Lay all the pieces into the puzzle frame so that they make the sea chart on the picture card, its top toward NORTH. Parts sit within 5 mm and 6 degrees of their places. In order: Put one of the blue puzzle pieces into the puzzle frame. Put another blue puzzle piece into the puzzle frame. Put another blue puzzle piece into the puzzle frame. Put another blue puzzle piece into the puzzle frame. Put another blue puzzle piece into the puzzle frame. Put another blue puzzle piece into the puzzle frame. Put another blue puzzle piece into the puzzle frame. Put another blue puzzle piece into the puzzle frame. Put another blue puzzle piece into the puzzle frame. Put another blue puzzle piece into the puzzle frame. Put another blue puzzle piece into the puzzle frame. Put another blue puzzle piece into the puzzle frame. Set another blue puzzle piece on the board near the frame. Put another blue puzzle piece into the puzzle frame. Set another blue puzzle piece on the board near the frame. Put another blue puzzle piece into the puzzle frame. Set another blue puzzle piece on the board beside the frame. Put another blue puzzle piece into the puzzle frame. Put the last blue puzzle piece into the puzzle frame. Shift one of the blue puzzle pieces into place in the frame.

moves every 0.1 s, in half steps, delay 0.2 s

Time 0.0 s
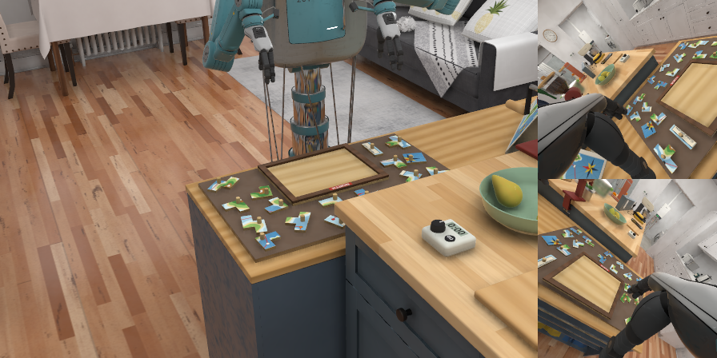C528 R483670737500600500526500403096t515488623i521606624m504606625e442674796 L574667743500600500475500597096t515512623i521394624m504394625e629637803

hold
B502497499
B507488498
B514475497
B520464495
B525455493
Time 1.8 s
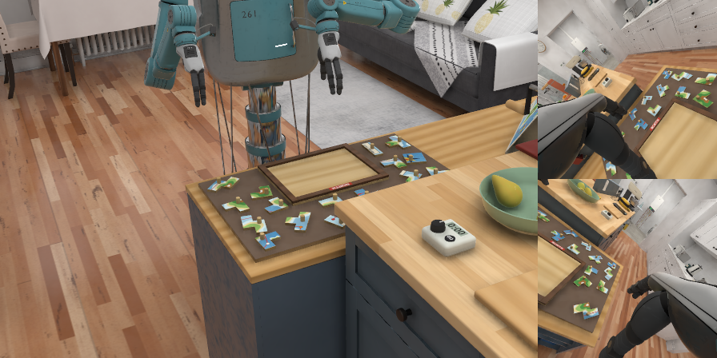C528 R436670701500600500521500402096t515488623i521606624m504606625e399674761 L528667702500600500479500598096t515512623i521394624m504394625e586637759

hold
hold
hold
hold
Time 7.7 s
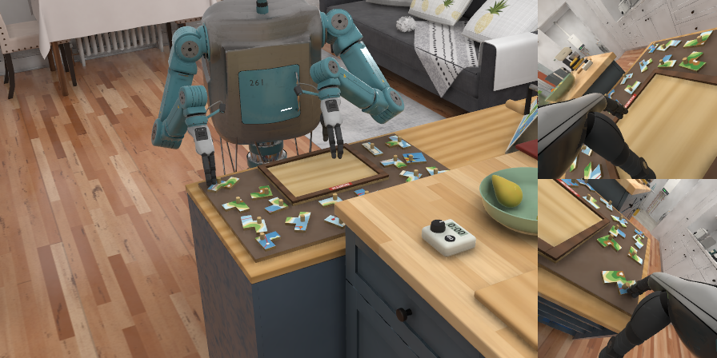C528 R437730698498599511520511403096t515488623i522605624m506606625e398726758 L528717702500600500479500598096t515512623i523394624m506394625e576710756

R500496494i503500500
R503480484504496502500i503501500e498492454
R506464474500492500500t500502501i501498501m500498500e485482435 Lt500498501i501505501m500502500
R515456459496488500500t500507501i499492500m500492500e476470422 Lt500493501i501511501m500508500
R526456446494484498500t500512501i498488501m500488500e474460418 Lt500488501i500514501m500512500
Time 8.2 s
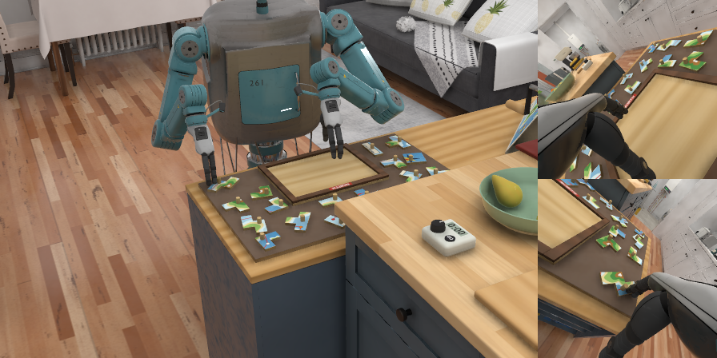C528 R437728696497599513521513403096t515488623i525604625m506606625e398725754 L528717702500600500479500598096t515512623i523394624m506394625e576710756

R537464437492482497500t500513501i499490500m500488500e472452420 Lt500487501i500512500m500512500
R545474433490482497500i500490500m500488500e472448426 Li500511500m500512500
R547486440490484495500t500505499i500490500m500488500e480456442 Lt500495499i500511500m500512500
R542492451492486495500t500503498i500490500m500488500e501474460 Lt500497498i500512500m500512500
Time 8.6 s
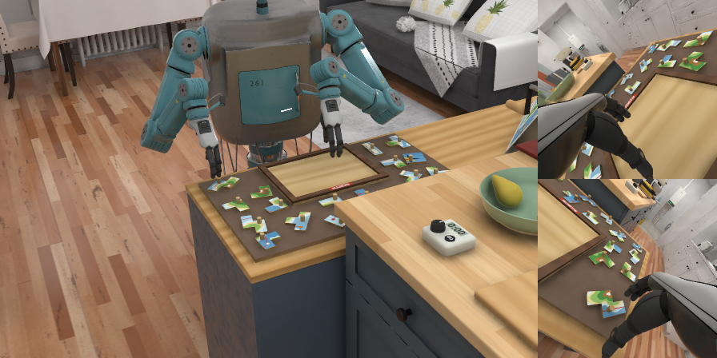C528 R442719686497600508531509405081t515498625i524593626m506595625e393717737 L528717702500600500479500598080t515502625i524409626m506405625e576710755

R531498468t500508499i500490499m500488500 Lt500492499i500511500m500512500
R520500481t500510500i500489500m500488500 Lt500490500i500512500m500512500
R511502493t500511500i500488500m500488500 Lt500489500i500513500m500512500
R504500498t500511500i500488500m500488500 Lt500489500i500506500m500512500
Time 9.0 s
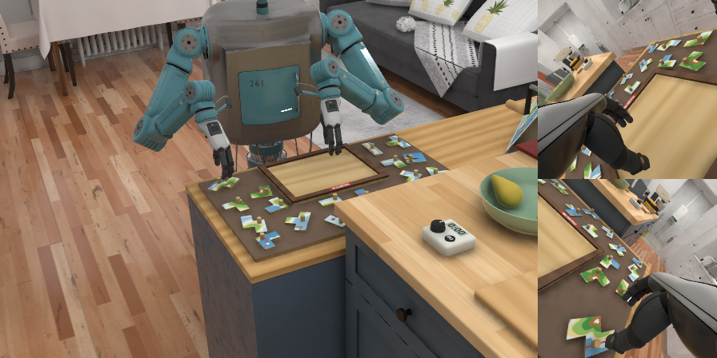C528 R450717675498600503540504408059t515506624i524580626m506580625e392711727 L528717702500600500479500598057t515494624i524423626m506420625e576710755

Rt500510500i500494500m500495500 Lt500489500i500506500m500505500
Rt500510500i500494500m500495500 Lt500489500m500505500
Rt500511500m500497500 Lt500489500
Rt500502499i500496499m500496499 Lt500498499i500503499m500504499
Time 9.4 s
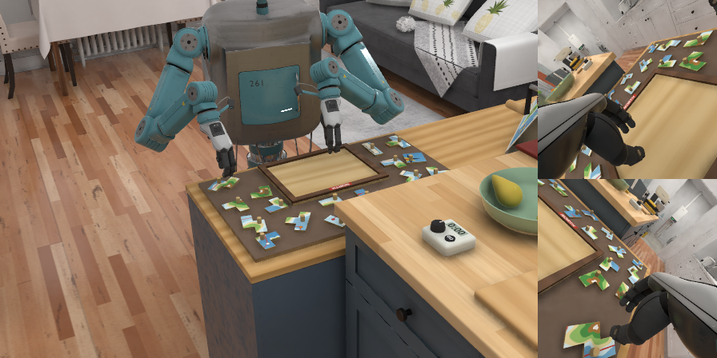C528 R452717674498600503540503408032t515520624i524567626m506566625e393711727 L528717702500600500479500598032t515480625i524434626m506434625e576710755

Rt500501500i500499500m500499500 Lt500499500i500500499m500501500
Rt500501500 L500498500t500499500i500500499e511490493
R500498500t500505500i500499500m500499500 Lt500495500i500501500m500501500e525478482
Rt500501500i499500500m501500500e503510486 Lt500498500i500499501m501500500e537470469
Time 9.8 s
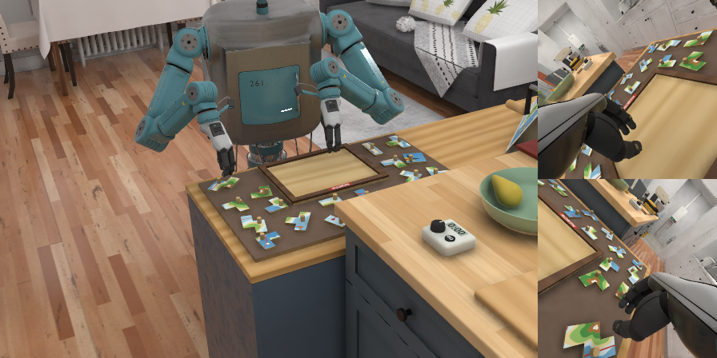C528 R452717674498600503540503408022t515526624i524563625m506563625e393711727 L528717702500600500479500598021t515473624i524438625m506437625e576710755

Rt500502500i499500500e506518478 L500498500t500498499i500499500m500501499e541466459
Ri500501500e508524473 Lt499500500i500499500m500499500e542462451
Re510526469 Le538462449
R500498500500498500500m499500500e511528465 Le532464452
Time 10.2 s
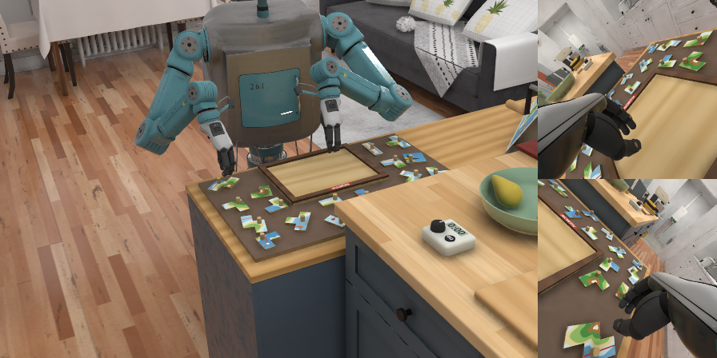C528 R452717674498600503540503408019t515529624i523563625m507563625e394713724 L528717702500600500479500598018t516470624i524437625m507437625e582705750

Re513526465 L500500500e526470456
R500500500e513524465 Le519476461
Re507516468 Le514480469
R500502500e496506474 L500500500e510486477
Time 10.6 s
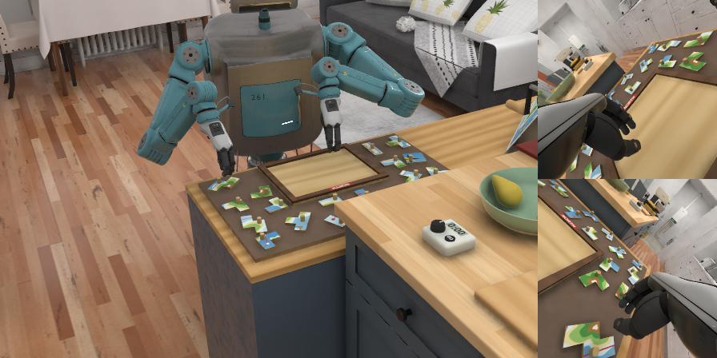C528 R452717674499600503541503409019t516530624i524564625m506563625e396719717 L528716702500600500479500598019t515470624i524437625m506436625e589697740

Re491498483 L500502500e505492486
hold
L500500500
hold
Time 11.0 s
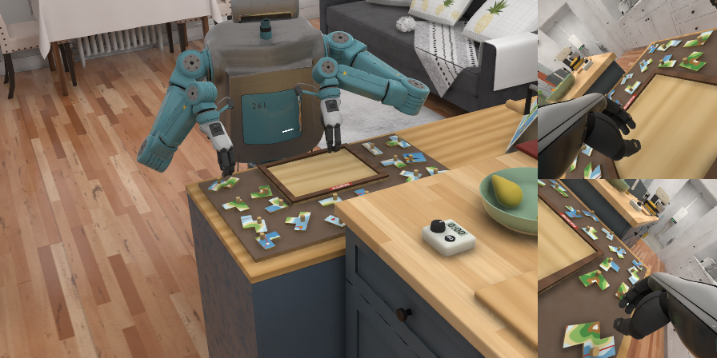C528 R452717674498600503541503409019t516530624i524564625m506563625e396721712 L528717702500600500479500598019t515470624i524437625m506436625e591694735

hold
R508502499500490500500e488490497 L498502478500492500500e495488490
R520504496500476500500e477478492 L496504454500482500500e486474477
R537506489498454500500e467464487 L495506431500466500500e475458464
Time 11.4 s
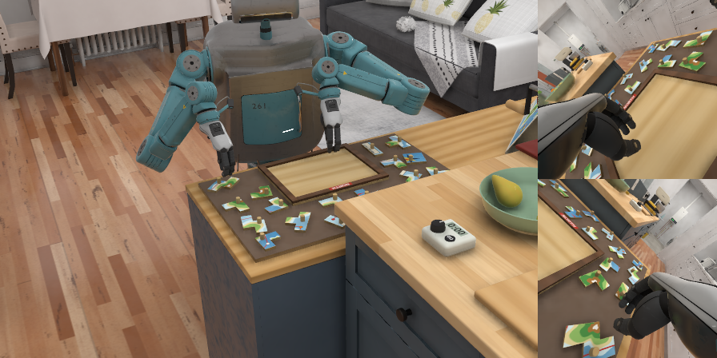C528 R452717674498600503541503409019t516530624i524564625m506563625e396720712 L528717702500600500479500598019t515470624i524437625m506436625e591694735

R549508488498436498500e469458484 L497508415500454500500e463446455
R555508486500428498500e491468481 L495508405500448500500e452438450
R557508486500426496500 L494510399500446500500e442438451
R561508485500424496500 L496510397498444500500e435438455
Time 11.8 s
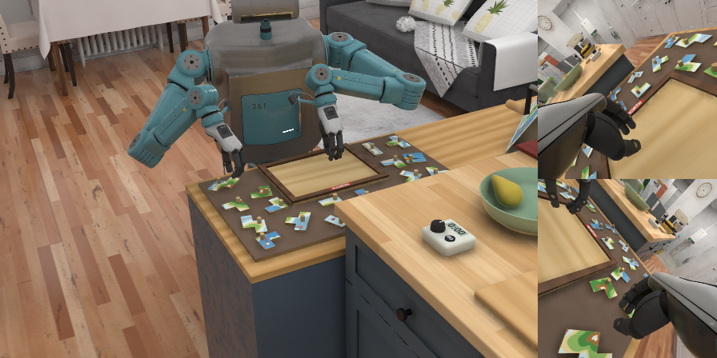C528 R457718673497600501561503421019t516530624i524564625m506563625e390714709 L527718692500600500462500593019t515470624i524437625m506436625e586686728

R559508485498426496500 L496508397498446500500e423442456
R553508486498432496500 L496506403498450500500e417452461
R547508490500440496500 L495506415498456500500e418472469
R533510493500458498500 L495510441498468500500e437492481
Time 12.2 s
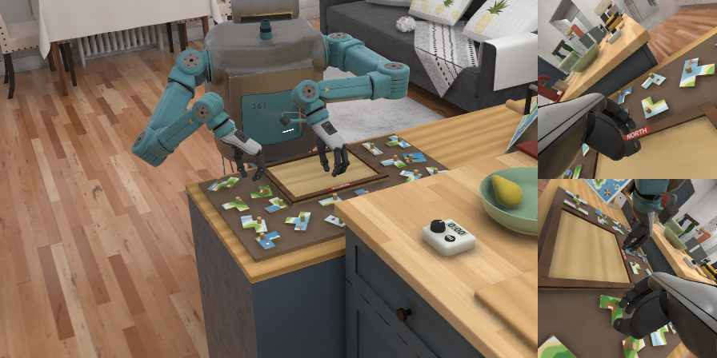C528 R469719670498600501593502463019t516530624i524564625m506563625e397711704 L526720671500600501430499571019t515470624i524437625m506436625e572673718

R520514496498476500500 L497516466498482500500
R508514499498488500500 L499518486
R502512500 L498514496
R500508500 L500508500
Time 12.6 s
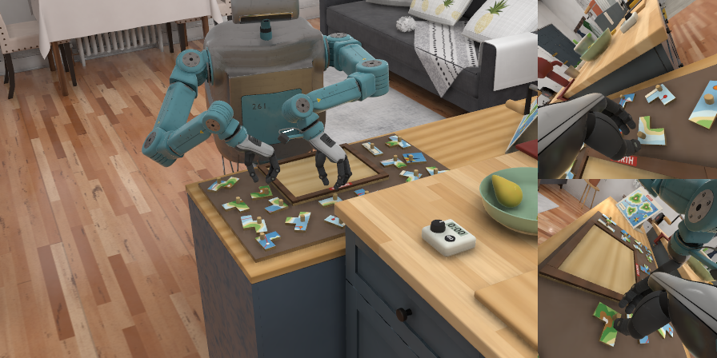C528 R478722667500600500600500501019t516530624i524564625m506563625e405710700 L525722655500600501412500548019t515470624i524437625m506436625e559670714

hold
hold
hold
hold
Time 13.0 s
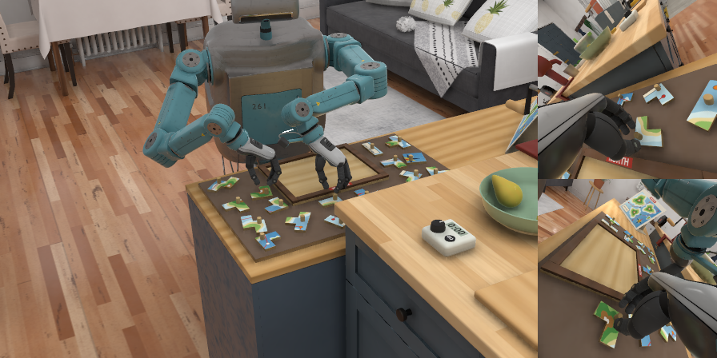C528 R478724667500600500600500503019t516530624i524564625m506563625e405710700 L525724654500600500412500547019t515470624i524437625m506436625e558671713

L504500498
L508500497
L508502495
L506504496
L504506498
L502508500
